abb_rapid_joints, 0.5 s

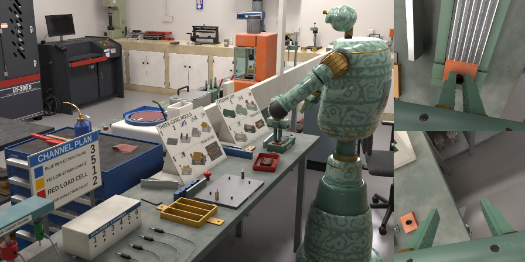R joints 38 78 -77 136 46 -78 -72, 326 -335 944, 42 -9 -90, -22 -98 0, 66. L joints 48 23 -82 100 81 -105 -164, 351 66 865, 0 0 -100, -100 3 0, 12. Torso joints 436. Base. Camera -482 2400 1669, 47 -83 -29, -87 -49 -1
T_ROB_R: MoveAbsJ [38.4,78.4,-77.4,135.8,46.2,-77.8,-72.0], vmax, fine, tool0;
T_ROB_R: g_MoveTo 65.8;
T_ROB_L: MoveAbsJ [48.4,23.0,-81.7,99.7,81.0,-104.8,-163.6], vmax, fine, tool0;
T_ROB_L: g_MoveTo 12.0;
Set_torso [436.4];
Set_base [0.0,0.0,0.0];

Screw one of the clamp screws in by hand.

T_ROB_L: MoveAbsJ [48.4,22.9,-81.7,99.4,81.4,-105.3,-159.9], vmax, fine, tool0;
T_ROB_L: g_MoveTo 0.0;
Set_base [0.1,0.0,0.0];
